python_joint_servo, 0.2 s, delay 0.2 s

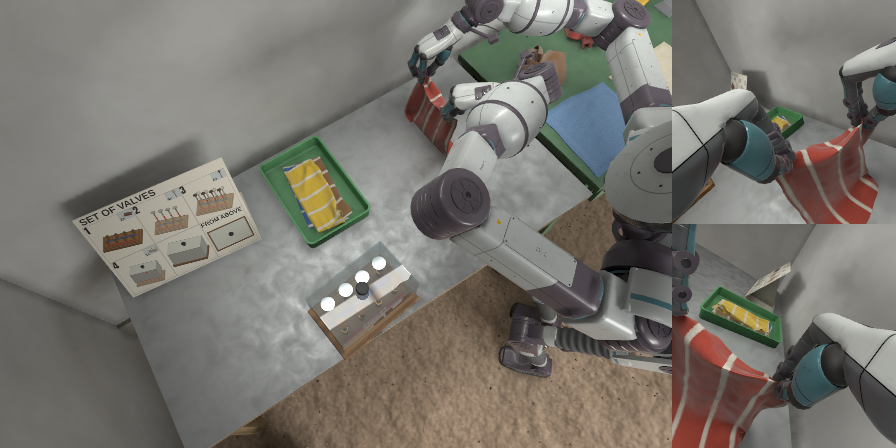R joints 118 73 -66 106 101 -58 -10, 747 -330 225, 16 15 -98, 72 66 22, 0, tips 20 46 153, 31 62 155, 5 61 154. L joints 152 4 -94 114 67 -106 137, 621 -209 257, 34 -13 -93, -85 -47 -25, 0, tips 20 -50 153, 30 -59 154, 5 -61 155. Torso joints 290. Base. Camera 519 630 1268, 23 -36 -91, -91 -42 -6
right.servo_j([2.058, 1.267, -1.150, 1.855, 1.758, -1.008, -0.181])
right.gripper.move(0.000)
right.move_thumb(0.020, 0.046, 0.153)
right.move_index(0.031, 0.062, 0.155)
right.move_middle(0.005, 0.061, 0.154)
left.servo_j([2.647, 0.070, -1.639, 1.984, 1.165, -1.842, 2.399])
left.gripper.move(0.000)
left.move_thumb(0.020, -0.050, 0.153)
left.move_index(0.030, -0.059, 0.154)
left.move_middle(0.005, -0.061, 0.155)
torso.move(0.290)
base.move(0.000, 0.000, 0.000)

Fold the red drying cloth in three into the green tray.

right.servo_j([2.058, 1.272, -1.149, 1.867, 1.756, -1.007, -0.172])
right.move_thumb(0.025, 0.077, 0.141)
right.move_index(0.028, 0.042, 0.145)
right.move_middle(0.007, 0.051, 0.149)
left.servo_j([2.650, 0.074, -1.638, 1.994, 1.167, -1.841, 2.401])
left.move_thumb(0.025, -0.079, 0.140)
left.move_index(0.028, -0.041, 0.145)
left.move_middle(0.007, -0.051, 0.149)
